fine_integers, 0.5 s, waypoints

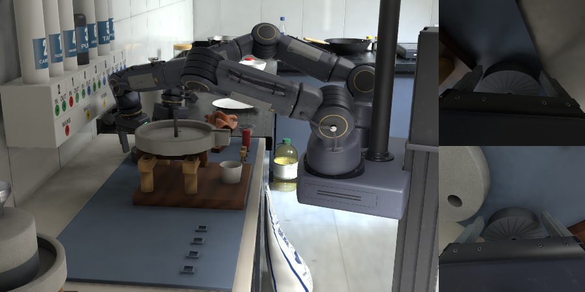R 599 95 46, 5 16 -99, -96 30 0, 110. L 634 207 44, -5 -17 -98, 96 -29 0, 110. Base. Camera -246 1548 565, 40 -87 -30, -91 -42 0
59869,9491,4572,-17802,24136,1545,10965,63362,20684,4414,24361,17973,-2125,11000,0,0,0

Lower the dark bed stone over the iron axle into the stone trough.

60347,10856,4220,-17778,24153,1535,9565,62977,19325,4106,24354,17995,-2122,9600,0,2,-2
